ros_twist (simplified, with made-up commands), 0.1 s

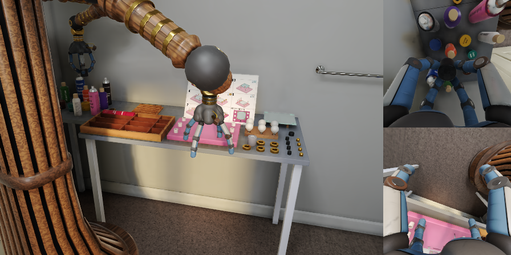R 410 -458 95, 0 0 -100, 0 100 0, 195, tips 0 -110 179, 109 0 179, 0 109 179, -109 0 179. L 611 572 228, 0 0 -100, -53 -85 0, 37, tips 0 36 178, 36 -1 177, 1 -21 178, -21 1 177. Base. Camera -559 -1001 653, 77 50 -40, 55 -84 2

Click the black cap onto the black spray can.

right_twist: {linear: {x: 0.000, y: 0.000, z: 0.000}, angular: {x: 0.00, y: 0.00, z: 0.00}}
right_gripper: {position: 0.195}
right_thumb: {thumb_x: 0.000, thumb_y: 0.000, thumb_z: 0.000}
right_index: {index_x: 0.000, index_y: 0.000, index_z: 0.000}
right_middle: {middle_x: 0.000, middle_y: 0.000, middle_z: 0.000}
right_ring: {ring_x: 0.000, ring_y: 0.000, ring_z: 0.000}
left_twist: {linear: {x: 0.144, y: -0.173, z: 0.013}, angular: {x: -0.01, y: 0.04, z: 0.22}}
left_gripper: {position: 0.023}
left_thumb: {thumb_x: 0.000, thumb_y: 0.000, thumb_z: 0.000}
left_index: {index_x: 0.000, index_y: 0.000, index_z: 0.000}
left_middle: {middle_x: 0.000, middle_y: 0.000, middle_z: 0.000}
left_ring: {ring_x: 0.000, ring_y: 0.000, ring_z: 0.000}
cmd_vel: {linear: {x: 0.000, y: 0.000}, angular: {z: 0.00}}
